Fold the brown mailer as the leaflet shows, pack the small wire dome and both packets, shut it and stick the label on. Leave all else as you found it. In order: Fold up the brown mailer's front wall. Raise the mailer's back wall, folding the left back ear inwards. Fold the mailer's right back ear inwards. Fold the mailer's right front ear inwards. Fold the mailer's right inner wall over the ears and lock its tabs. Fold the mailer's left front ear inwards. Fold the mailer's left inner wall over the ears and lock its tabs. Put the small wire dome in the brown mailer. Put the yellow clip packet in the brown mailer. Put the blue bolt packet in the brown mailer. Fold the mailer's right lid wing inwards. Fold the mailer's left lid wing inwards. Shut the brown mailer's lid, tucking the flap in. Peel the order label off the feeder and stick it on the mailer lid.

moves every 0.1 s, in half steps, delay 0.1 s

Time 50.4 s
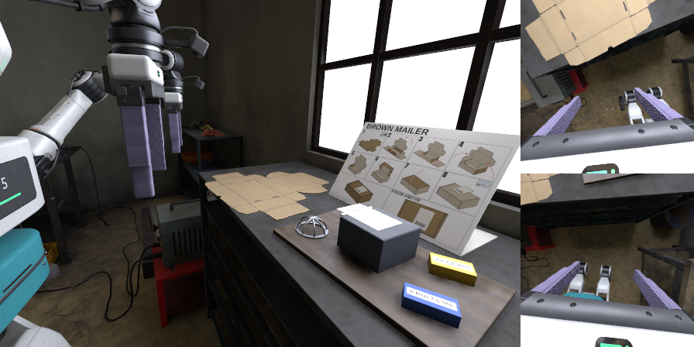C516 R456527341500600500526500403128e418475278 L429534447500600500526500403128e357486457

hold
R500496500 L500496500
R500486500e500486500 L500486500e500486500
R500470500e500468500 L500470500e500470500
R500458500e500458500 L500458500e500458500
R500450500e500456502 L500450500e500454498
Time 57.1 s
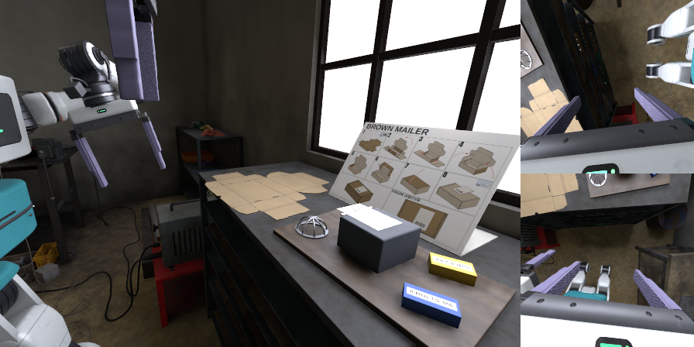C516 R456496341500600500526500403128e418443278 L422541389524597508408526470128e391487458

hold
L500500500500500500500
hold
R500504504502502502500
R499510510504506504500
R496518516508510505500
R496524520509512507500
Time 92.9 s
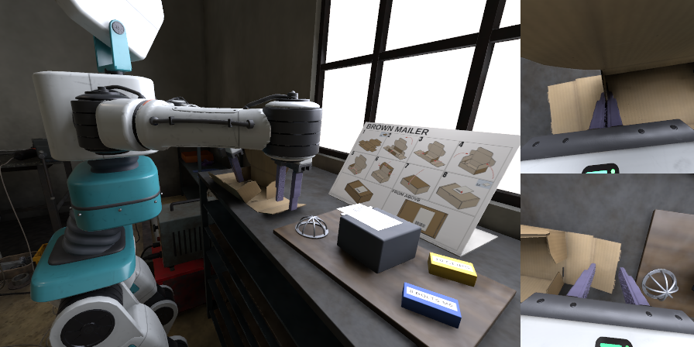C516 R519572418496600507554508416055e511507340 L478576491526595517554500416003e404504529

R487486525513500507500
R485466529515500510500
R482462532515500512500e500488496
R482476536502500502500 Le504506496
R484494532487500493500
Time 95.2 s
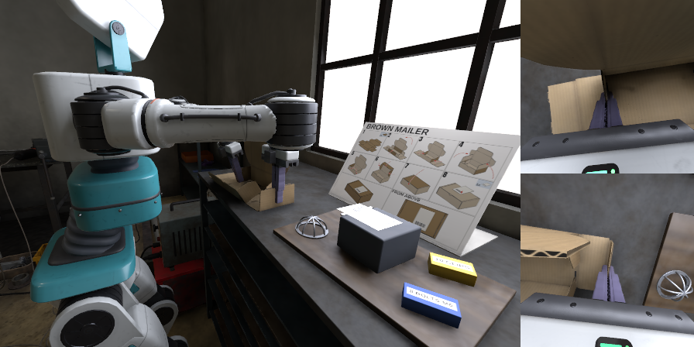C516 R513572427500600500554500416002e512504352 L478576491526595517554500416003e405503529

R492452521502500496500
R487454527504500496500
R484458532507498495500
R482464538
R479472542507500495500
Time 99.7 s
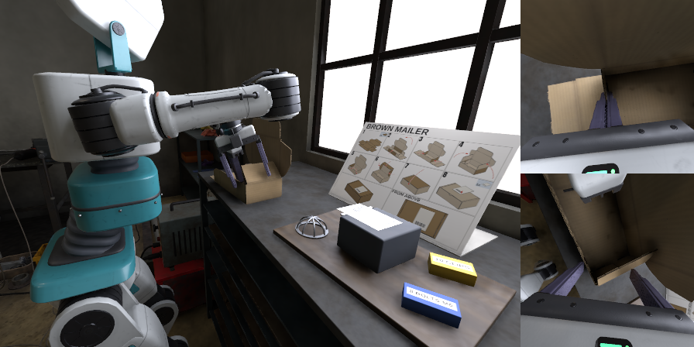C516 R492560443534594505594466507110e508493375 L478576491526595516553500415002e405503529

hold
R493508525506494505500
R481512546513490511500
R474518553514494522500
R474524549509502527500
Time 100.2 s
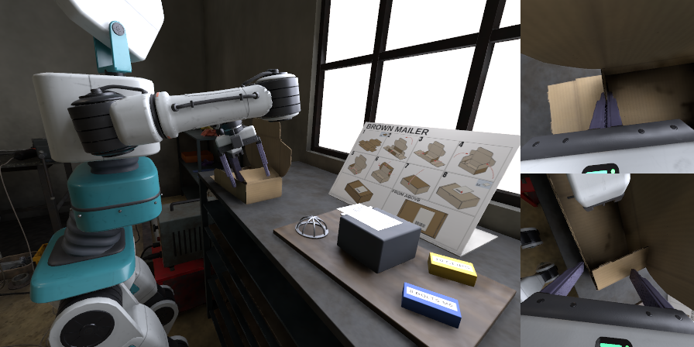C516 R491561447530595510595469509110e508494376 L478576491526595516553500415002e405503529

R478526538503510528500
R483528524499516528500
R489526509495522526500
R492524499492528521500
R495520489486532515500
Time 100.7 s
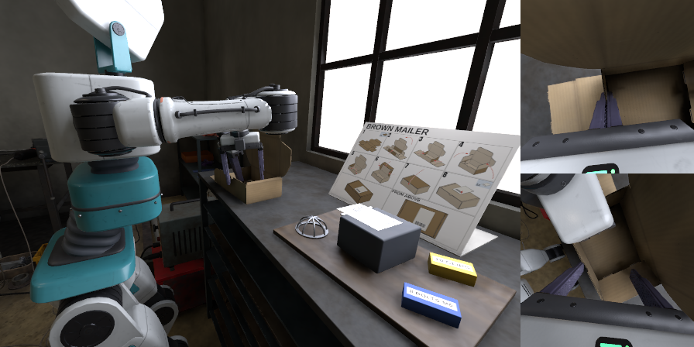C516 R486566455508599510600492498110e508501379 L478576491526595516553500415002e405503529

R500518484483530508500
R509516473485526504500
R516512466490520501500
R520508462492512497500
R527508459490510495500e506490479
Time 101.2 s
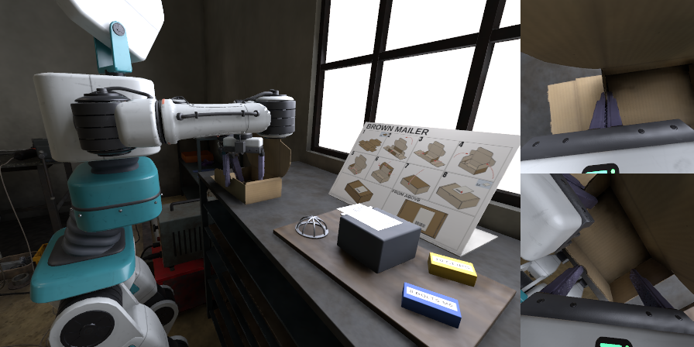C516 R485569451501600499598499478111e507503380 L478576490527595516552499415002e405503529

R526506465
hold
hold
hold
hold
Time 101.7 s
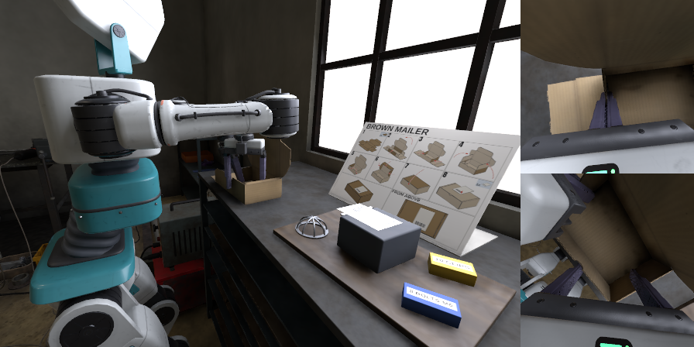C516 R486570448501600499598498478109e508503377 L479576489527595515552498415002e405504529

hold
hold
hold
hold
hold
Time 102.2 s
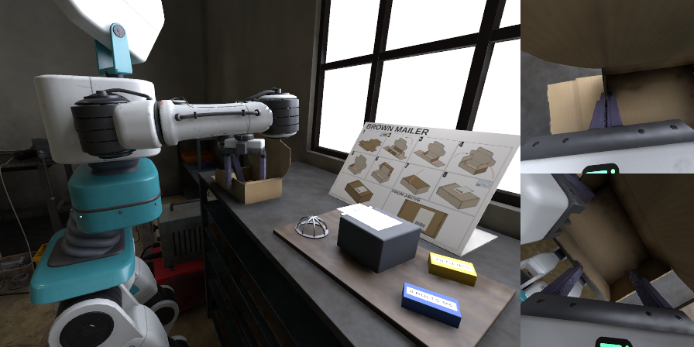C516 R486570448501600499598498478109e508503377 L479576489527595515552498415002e405504529

hold
hold
R514510481494514497500
R510518479
R508522479496516498500
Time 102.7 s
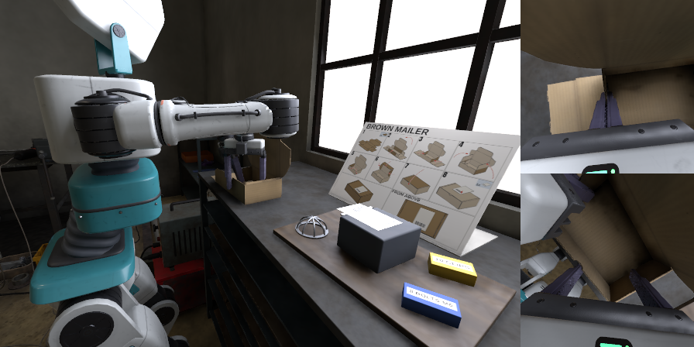C516 R486570447501600499597498478109e508503377 L479576489527595515552499414002e405504529

R506528481498516502500 L491536513
R504534482503516506500
R502540486507516509500
R504540486503516510500
hold
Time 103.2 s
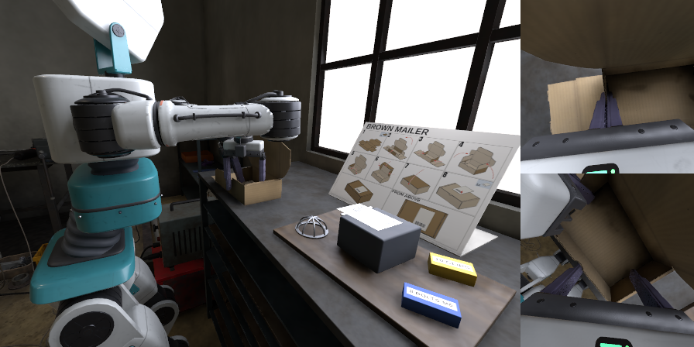C516 R486571448502600504597499477109e509504374 L479576489527595515551499414002e406504529

hold
hold
R491516493495514508500
R480496502493512505500
R477472506499502508500
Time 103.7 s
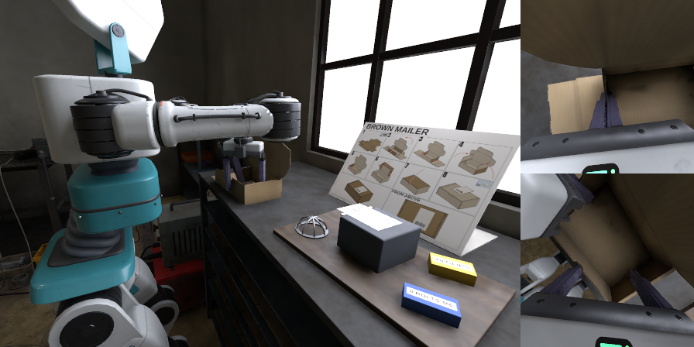C516 R485571448503600501597498474110e508504377 L479576489527595515551499414002e405504529

R487454505507488509500
R506432505515470510500
R517422506521456510500
R523448511525452507500e512494445
R525484515530452503500
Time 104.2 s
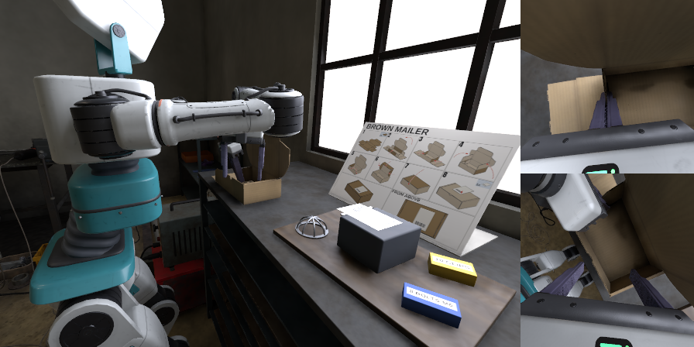C516 R484555448494599513600506500110e511501368 L479576489528595515551498414002e405504529

R525504515534454504500
R527508513534454504500
R525508515534454504500
R523506515532456504500
R515504510520472502500
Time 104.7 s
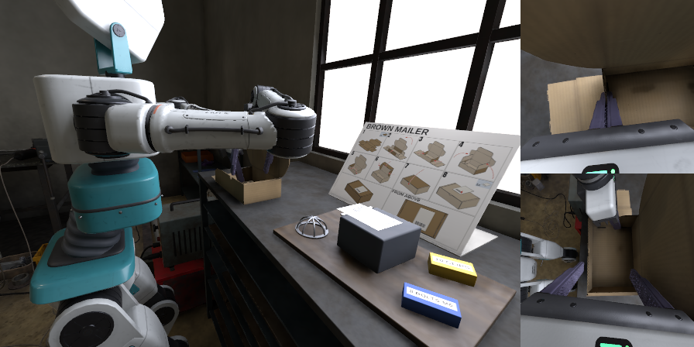C516 R491555451480591537590502544110e512512353 L479576489528595515551498414002e405504529

hold
hold
hold
R502504502
hold
hold
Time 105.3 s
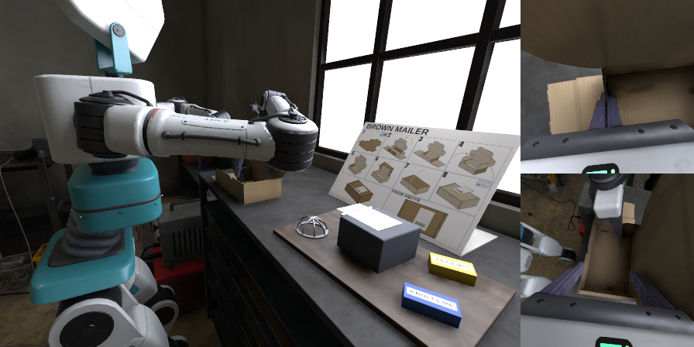C516 R492555452476588541586500551110e512513352 L479576489528595515551498414002e405504529

R500504504
hold
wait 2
R502506502500500500460
R502510502500502500460
R502514502500502500460
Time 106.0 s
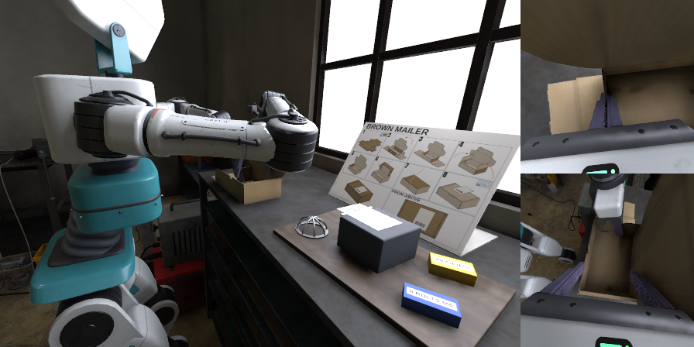C516 R491556452476588541586500550104e512513352 L479576489528595515551498414002e405504529

R500514502500502500460
R500512502500500500468
R502518502
R502550504
R502580504498502500500e495532491
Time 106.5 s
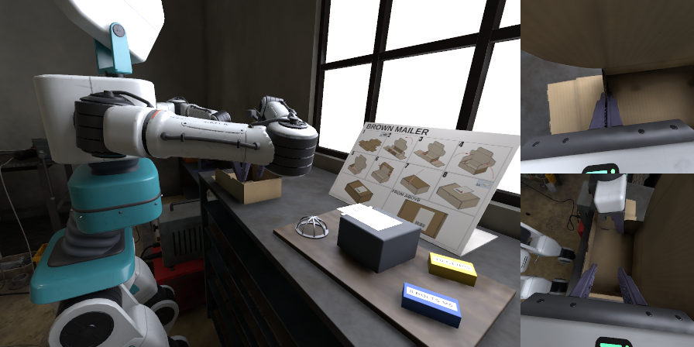C516 R491562452477588541587499550050e512516351 L479576489528595515552498414002e405504529

R502580502e495528493
R502560502e495524491
R502548502e496520496
R504540502
R502532500
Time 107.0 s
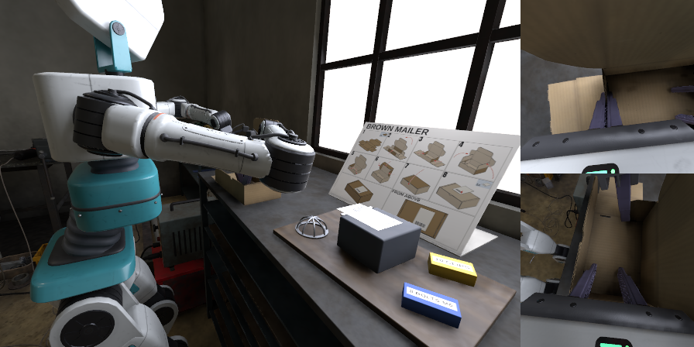C516 R491576452477588542587499549051e511522350 L479576489527595516552499414002e405503529

R502534500
hold
R502534500496500500500
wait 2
L493532511500498504540
L495526510500498504540
L495522508500498504540
L497518508500500504540
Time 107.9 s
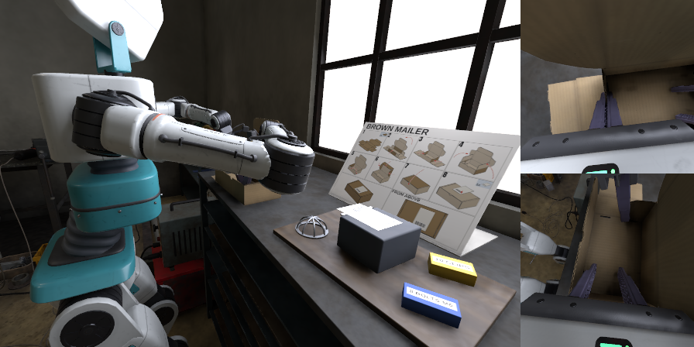C516 R491576452476588542587500549051e511522349 L479576489527595516551499414002e405504529

L497514506500500504540
L500510504500500504540
L500506502498502504540
L504500500498502504528
L516490484496502504500
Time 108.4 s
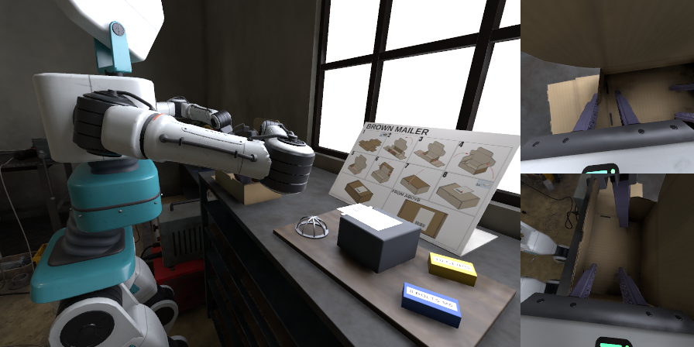C516 R491576452476588542587500549051e511522349 L479576489526595515550500413042e405503529

L528478463494502503500
L538474452492502501500
L544474450492500499500
L551482461492500497500
L553492476492502495500e528494481
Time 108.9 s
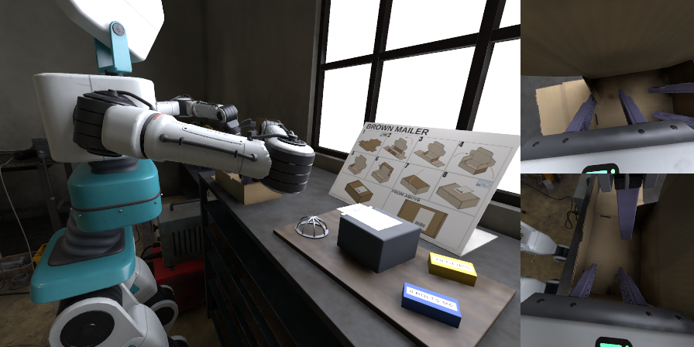C516 R491576452476588542587500549051e511522349 L487570478525596508549495413055e416502523

L549500491490502495500
L538496500
L496468502503500506500
L451442503510498515500
L424446518508498517500
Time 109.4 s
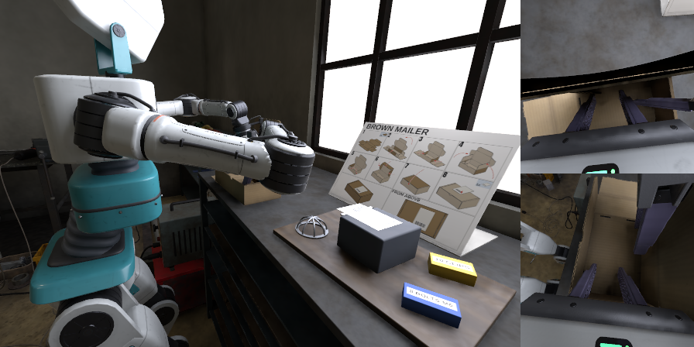C516 R491576452476588542587500549051e511522349 L494566476525597505548492413055e419500521

L409470536502498516500
L406488548496500516500
L406496554494500513500e417496541
L405500556494500513500
L404502554494500513500
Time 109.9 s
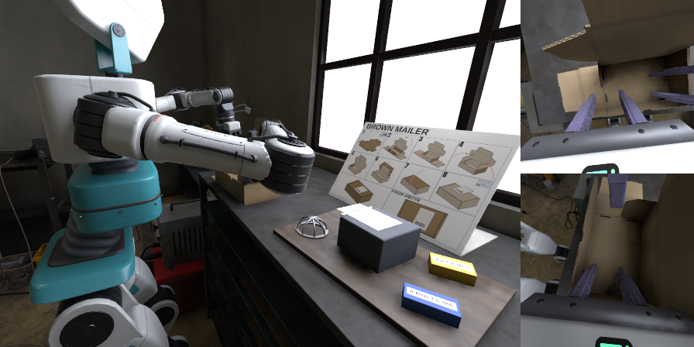C516 R491576452476588542587500549051e511522349 L470557484513599507549500413055e404495528

L403508542495500511500
L406518528495500510500
L432548515
L465576506
L509576513
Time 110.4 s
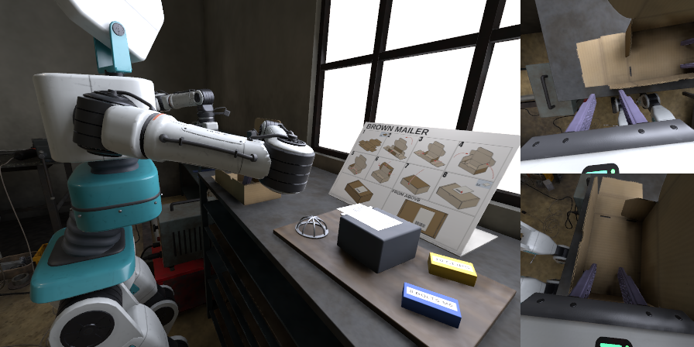C516 R491576452476588542587500549051e511522349 L446561493506600503549499413055e381499535

L542556523
L564532521e549502493
L575516510
L574508490
L568508471
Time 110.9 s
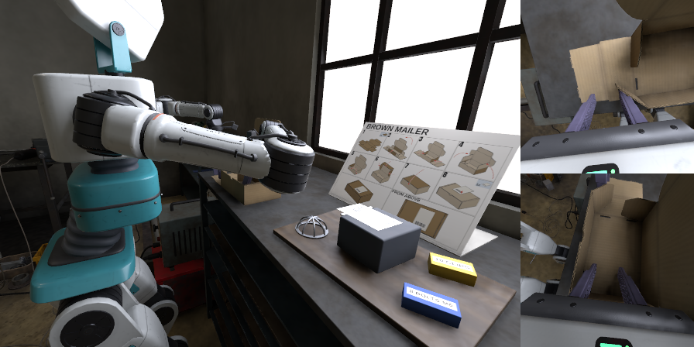C516 R491576452476588542587500549051e511522349 L456573496505600502549500413055e389503534

L554508452
L537506438
L517502441500500502500
L499502456498500504500
L492502465495500506500
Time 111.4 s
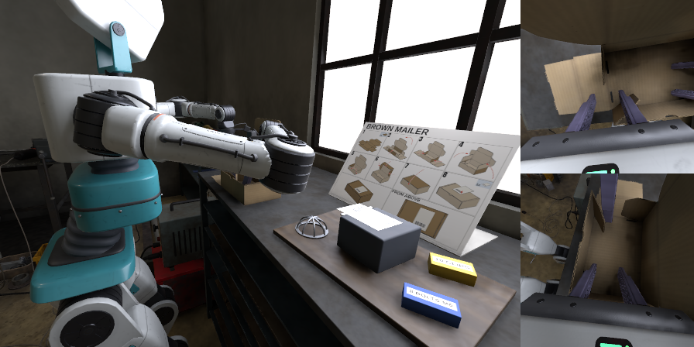C516 R491576452476588542587500549051e511522349 L468574484504600503549500413055e406503528

L491494471495500506500
L501462494497500506500
L514426520e498458498
L515420544
L509434561
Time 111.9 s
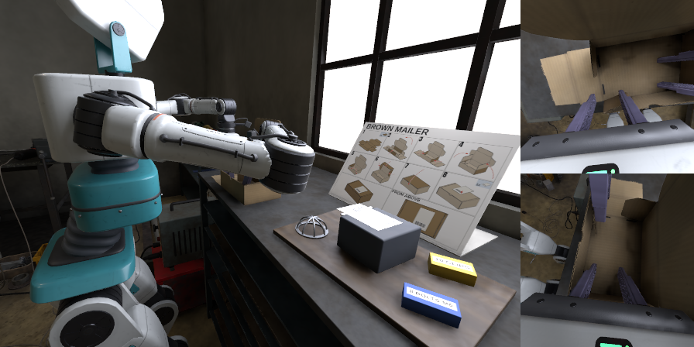C516 R491576452476588542587500549051e511522349 L467565479500600500549500413055e409499527

L497468580
L488502593498500500500
L480536592496500498500
L477556582494500495500
L476568574492500495500
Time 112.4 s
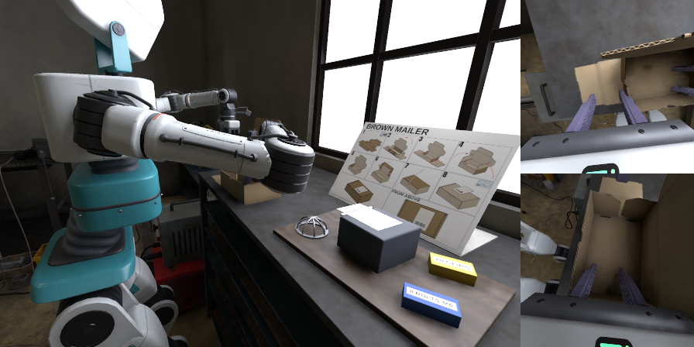C516 R491576452476588542587500549051e511522349 L465559500501600498549498413055e396499532

L478566568492500497500
L487542543
hold
hold
L502502500500500500500
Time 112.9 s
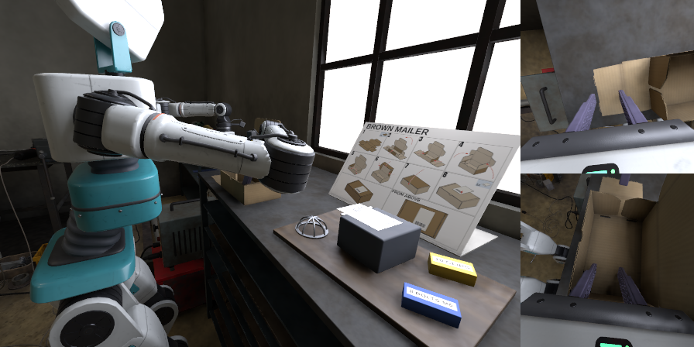C516 R491576452476588542587500549051e511522349 L460571513504600493549492413055e384505535

Le498494500
hold
L504502502
L504506502
L504516502500498500500
